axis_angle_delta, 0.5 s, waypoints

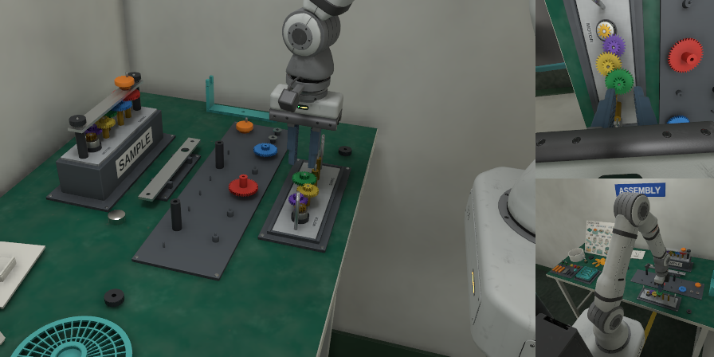R 443 -118 75, 0 0 -100, 100 -5 0, 23. Base. Camera 307 709 568, 19 -82 -54, -97 -25 3

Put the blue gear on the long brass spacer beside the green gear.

position: 8.6 -10.2 -1.1; rotation: -0.03 -0.23 0.97 1.0; gripper: 2.7
base: 0.0 0.0 0.0
